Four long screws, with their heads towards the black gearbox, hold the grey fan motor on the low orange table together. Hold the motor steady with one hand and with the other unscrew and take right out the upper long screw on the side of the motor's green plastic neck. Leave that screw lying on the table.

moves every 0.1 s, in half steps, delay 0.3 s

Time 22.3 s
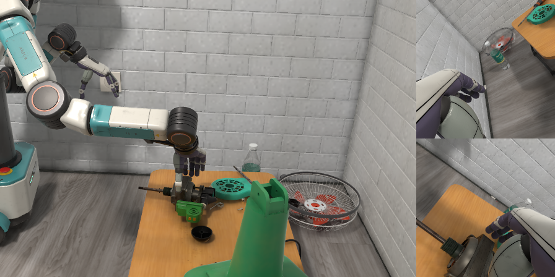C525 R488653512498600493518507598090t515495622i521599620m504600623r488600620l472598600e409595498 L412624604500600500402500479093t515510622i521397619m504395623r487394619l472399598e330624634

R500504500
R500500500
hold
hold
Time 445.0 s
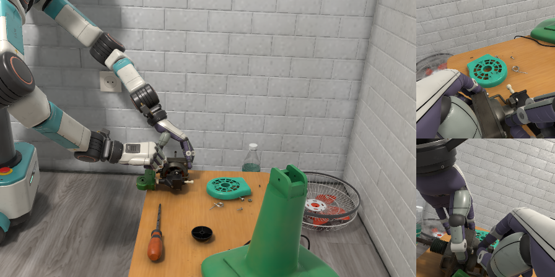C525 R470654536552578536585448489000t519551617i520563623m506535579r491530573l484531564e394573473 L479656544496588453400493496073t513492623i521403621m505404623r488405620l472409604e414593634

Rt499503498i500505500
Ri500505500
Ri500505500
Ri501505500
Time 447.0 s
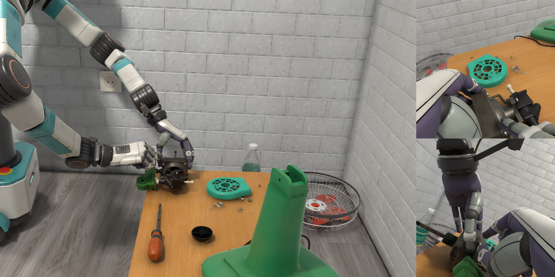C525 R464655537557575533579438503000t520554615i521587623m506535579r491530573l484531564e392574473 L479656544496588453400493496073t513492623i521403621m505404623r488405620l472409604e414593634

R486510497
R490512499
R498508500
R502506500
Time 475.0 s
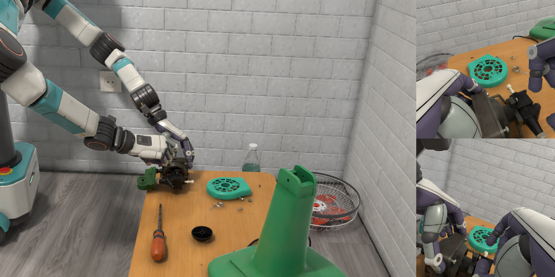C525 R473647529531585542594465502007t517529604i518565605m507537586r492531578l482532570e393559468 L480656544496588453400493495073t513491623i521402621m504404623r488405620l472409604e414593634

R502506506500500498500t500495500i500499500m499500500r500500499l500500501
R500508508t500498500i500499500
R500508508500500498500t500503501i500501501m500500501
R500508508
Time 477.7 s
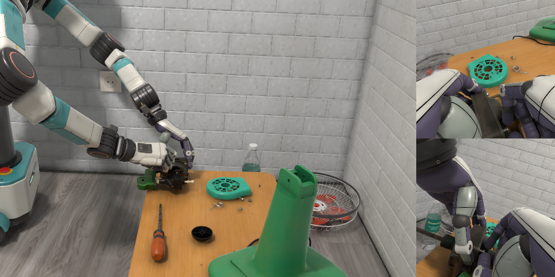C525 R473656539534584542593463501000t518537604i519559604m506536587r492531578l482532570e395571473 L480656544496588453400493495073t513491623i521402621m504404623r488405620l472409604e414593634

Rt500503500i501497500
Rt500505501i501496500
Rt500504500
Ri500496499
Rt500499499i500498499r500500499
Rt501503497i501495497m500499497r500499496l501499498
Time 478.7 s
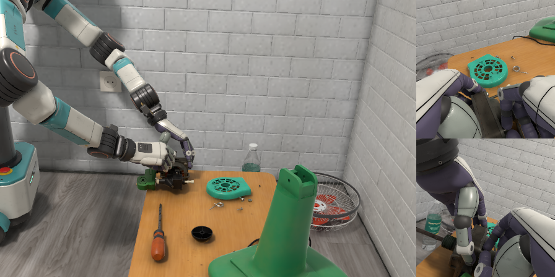C525 R473656539534584542593462501000t518540604i520555603m506536585r492531577l482532569e395571473 L480656544496588453400493495073t513491623i521402621m504404623r488405620l472409604e414593634

Rt501510494m500499496r500499496l501499496
Rm501499496r500499496l501499496
Rt503511493i502492495m501499496r500499496l501500496
R498502500500500494500m500499496r500499496
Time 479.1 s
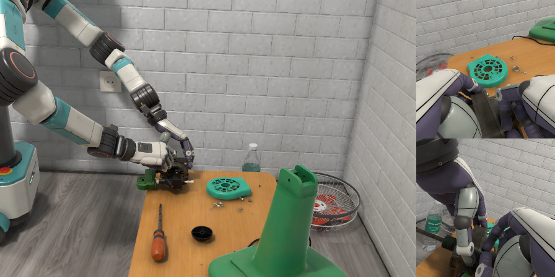C525 R473656539534584542593462501000t516539604i520554602m506533579r492530572l483531563e395571473 L480656544496588453400493496073t513492623i521402621m504404623r488405620l472409604e414592634

R498502500501500484500m500499496r500499496l500500498
R498502500501500476500t503510493i502493496m500499496r500500496l500500498
R498502498501500472500t503511492m500500496
R498502500501500472500i501492495r500500497l500501499
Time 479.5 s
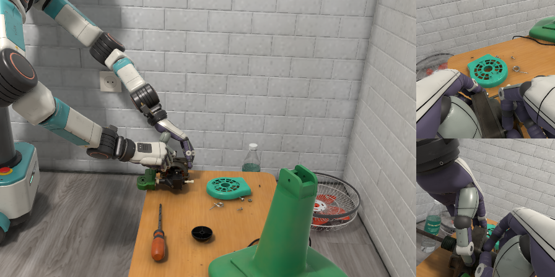C525 R473656539537583542591459501000t517539604i520554602m507532575r492529568l484530559e395571473 L480656544496588453400493496073t513491623i521402621m504404623r488405620l472409604e414592634

R498500502501500472500m500501498r500500497
R498500502501500478500
Ri501494497
Rt501510495i502494496
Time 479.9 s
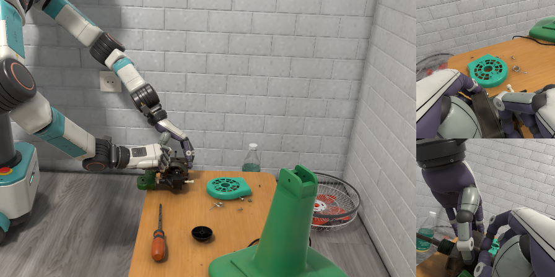C525 R474656539553573543581441500000t518540604i521554603m507532571r492528565l483531557e393577475 L480656544496588453400493496073t513491623i521402621m504404623r488405620l472409604e414593634

Ri501494496
hold
R500494494
R497488488
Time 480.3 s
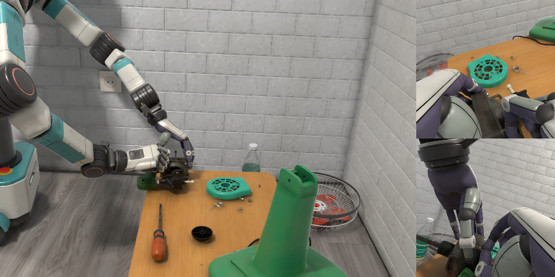C525 R473656539558569544577436500000t518541603i520551601m507533570r492528564l483531556e393580477 L480656544496588453400493495073t513491623i521402621m504404623r488405620l472409604e414593634

R489486485t501508495i501495497m500499499r500500498l501500499
R473490489t500501499i500500499m500499498r500500497l501500498
R474492493t500500499i500501500m500500501r499501500l501500502
R486496499m500501505r499501503l500500505
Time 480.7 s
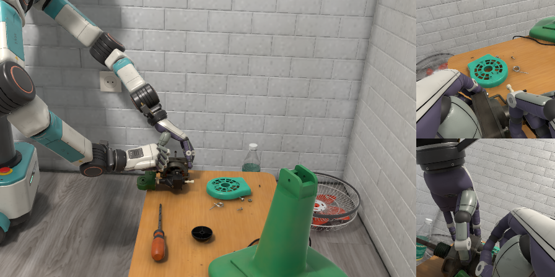C525 R473655538558569543577436500000t518542603i520551601m507533570r492528564l483531556e392578476 L480656544496588453400493495073t514491623i521402621m504404623r488405620l472409604e414593634

Rm500501507r499501504l500500507
Rm500501506r500501504l500500506
hold
R504500500502500504500m500501503r500500502l501500503
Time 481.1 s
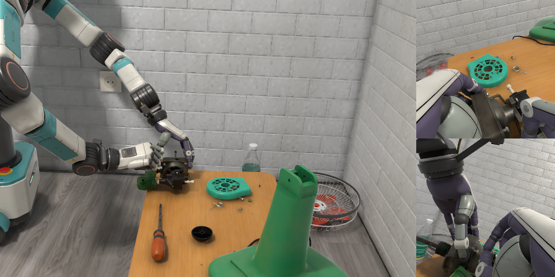C525 R469654536558569543577436500000t517541603i520553601m507532572r492529566l483531558e391576474 L480656544496588453400493495073t514491623i521402621m504404623r488405620l472409604e414593634

R508502500503498512500t500498500i499503501m499501505r499500503l501500504
R512502503503498518500t500495501i499507502m499503508r499501507l500501506
R512502503505498522500t500495502i499507502m499503508r499502507
R512502503505496524500t500497501m500501505r500501503l499501504
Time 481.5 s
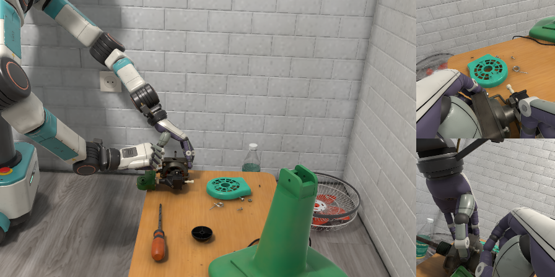C525 R469654537556570544579438500000t517540603i520553601m507533578r492530570l483531562e391576474 L480656544496588453400493495073t514492623i521402621m504404623r488405620l472409604e414593634

R514502503505496524500m500501502r500501502
R512502503505496522500m500500501r500500501l500501502
R510500503503498516500l500501503
R506502502501498510500
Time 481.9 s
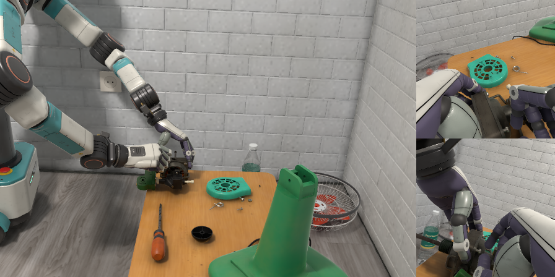C525 R472655537540578548589455500000t517536605i519560603m506536586r491531577l482532568e393572473 L480656544496588453400493495073t514492623i521402621m504404623r488405620l472409604e414593634

R504504504
R502504504
R502504504
hold
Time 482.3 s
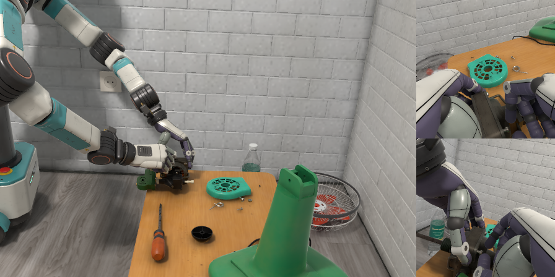C525 R473656538532580550593462501000t517536604i519560604m506536587r491531578l482532570e394571473 L480656544496588453400493495073t514492623i521403621m504404623r488405620l472409604e414593634

R500500502
hold
hold
hold
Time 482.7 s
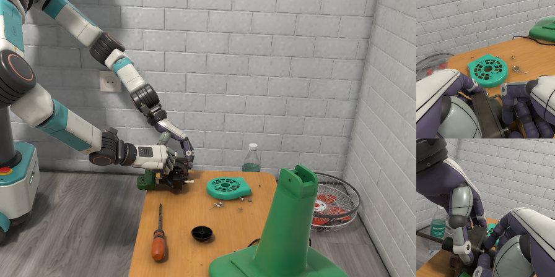C525 R473657539532580550593462501000t517536604i519560604m506536587r491531578l481532571e394572473 L480656544496588453400493495073t514492623i521403621m504404623r488405620l472409604e414593634

Rt500504500i500498500 Lt502455485m501519499r499506501
R500500502t500505500i500497500
hold
Ri500497499
Rt500497500i500496499
Ri501496499
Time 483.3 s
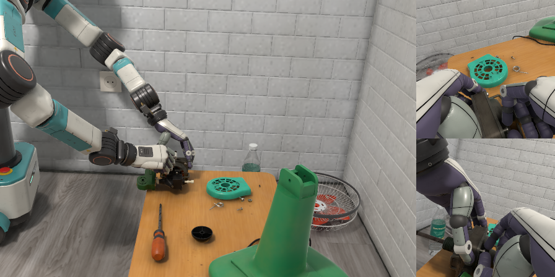C525 R473657539532580550593462501000t517539604i519558604m506536587r491531578l481532571e394572473 L480656544496588453400493495073t513491623i521402621m505404623r488405620l472409604e414593634

Rt501502497i501497498m500500499r500500499l501500500
Rm500499498r500499497l501500498
Rt501505498i501497499m500499497r500499496l501499498
Ri500497499m500499497l501499498
Rt500504498i500496498m500499497r500499497l501500498
R498500500501500490500t500505497i500495497r500500497l501500498
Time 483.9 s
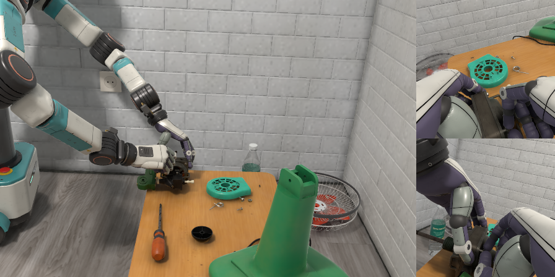C525 R474657539532580550593462501000t518539603i520555602m506535585r491531577l482532569e394572473 L480656544496588453400493495073t513491622i521402621m505404623r488405620l472409604e414592634

R498500500499500478500t501506497i501494497m500499498r500500497e500516506
R498502500499500472500t501507496i502494496r500500497l501500499
R500502500501500472500i502493496m500500498
R498500502501500472500t500508495i501493495m500500498l501500499
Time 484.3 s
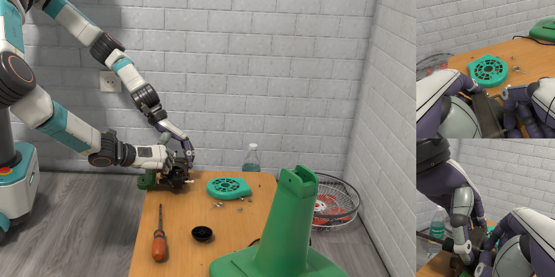C525 R474657539537578550590457501000t518540603i519555603m506535582r491530574l482532566e394573474 L480656544496588453400493495073t513491622i521402621m505404623r488405620l472409604e414592634

R498500502501500474500t500509495i499492495r500500498
R500500502501500484500t501510494i499492495
Lt504455486i499527503r499506501
Rt503512492i501491494m500499499r500499497l501500499
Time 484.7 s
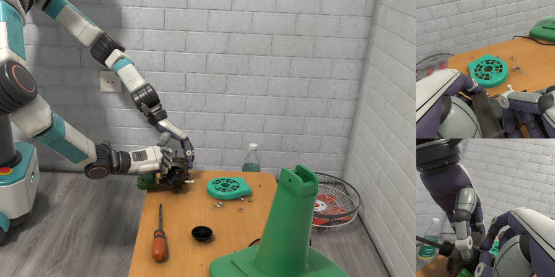C525 R474656539552569551579439500000t517540604i521554603m506534580r492530573l483531565e394578476 L480656544496588453400493495073t513491622i521402621m505404623r488405620l472409604e414593634

hold
Rt503513491i502490493m500499498
R500500498
Rt502514490i502489493r500500498l501500500
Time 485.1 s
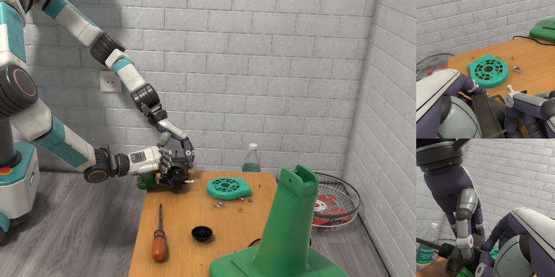C525 R474656539555566551577436500000t517540604i520554602m506534579r492530571l483531564e393581477 L480656544496588453400493495074t513492623i521402621m505404623r488405620l472409604e414593634

R500498496t502515489m500500499l501500499
hold
Rt502517487i502489492m500500498r500500497
Rt503518486i502488492
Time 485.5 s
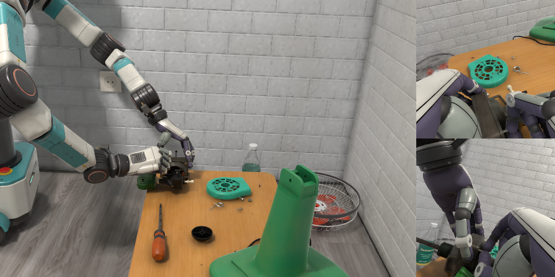C525 R474656539555566551577436500000t517540605i520553602m506533578r492529570l483531562e393580477 L480656544496588453400493495074t513492623i521402621m505405624r487405620l472409604e414593634

hold
Rt503519484i502488491m500500499r499500498l501500500 Lt505454485m501518499r500504500
Rt503516488i502490493
Rt501506496i501497498r500500499l501500500
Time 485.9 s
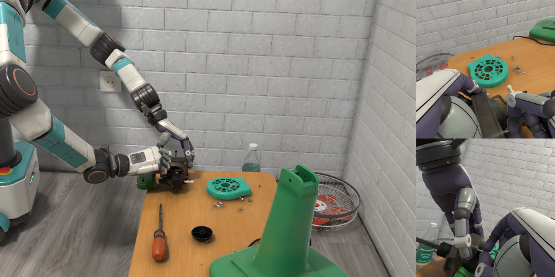C525 R474656539555566551577436500000t517540605i520552602m507533576r492529569l483531561e393580477 L480656544496588453400493495074t513492623i521403621m505405624r487405620l472409604e414593634

Rt500499500i500501501m500500501r501500500l500500501 Lr499505501
hold
Rt501498500i499503502
Ri499503501r499500501
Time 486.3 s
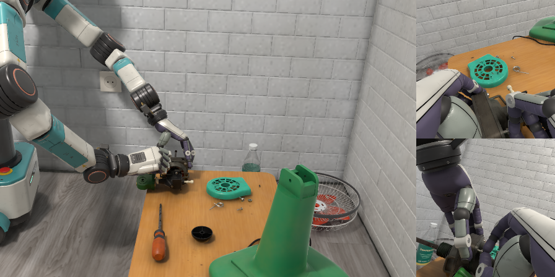C525 R474656538555566551577436500000t516539606i521551600m507533575r492529568l483531561e393580477 L480656544496588453400493495074t513492623i521403621m505405624r488405620l472409604e414593634

Rt500496501i499504501
Rt500497499i499506501m500501503r499500503l500500504
Rt500499499i499505502r499502505l500500505
Rt500499499m500501503r500501503
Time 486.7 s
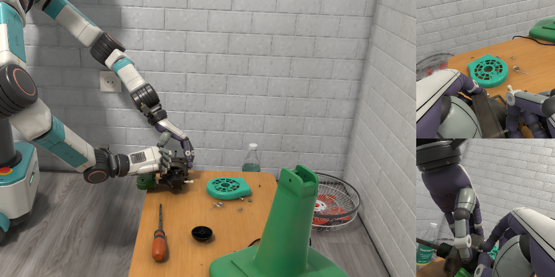C525 R474656539555566551577436500000t517538606i520554602m507533576r492529569l483531562e393580477 L480656544496588453400493495074t513492623i521403621m505405624r488405620l472409604e414593634

Rm500501503r500501503
Rm500501503l500501502
Rm500501503
hold
Rm500500502
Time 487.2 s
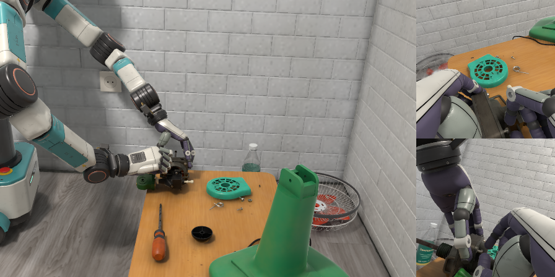C525 R474656538555566551577436500000t517537604i519560604m507535580r492530574l482531566e393580477 L480656544496588453400493495074t513492623i521403621m505405624r488405620l472409604e414593634

hold
R500500502500502506500t500498501
R500502504497502512500
R502500506497502514500
R500500508499500512500
R500500506500500506500
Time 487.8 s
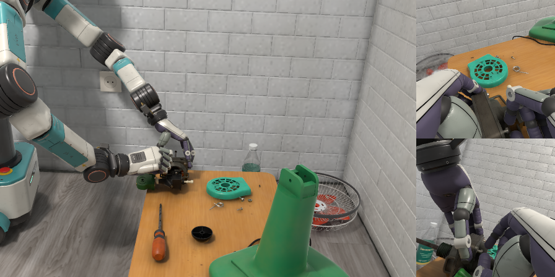C525 R474656539554567551578437500000t517536604i519560604m507535584r492531575l482531568e393580476 L480656544496588453400493496074t513492623i521403621m505405624r488405620l472409604e414593634

hold
hold
R500500500t501500500i500498499m500501503r499501503l500501503 Lt506454485i498527502m500518499r500505500
Rt501504500i501495499
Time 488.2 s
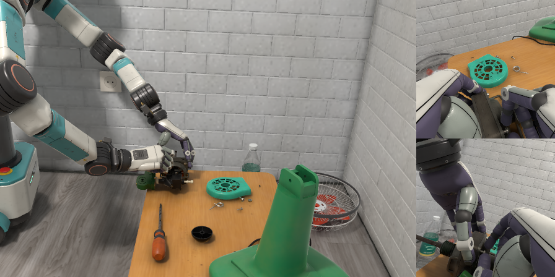C525 R474657540548572549583444500000t517536604i519560604m507535584r492531575l482531568e393578475 L480656544496588453400493496074t513492623i521403621m505405624r488405620l472409604e414593634

hold
Rt500504500i501495499
Rt500499499i500499499 Lr500505501
Rt500501498i500498498m500500499r500499498l501500499
Rt500502497i500497498m500499496r500499496l501499497
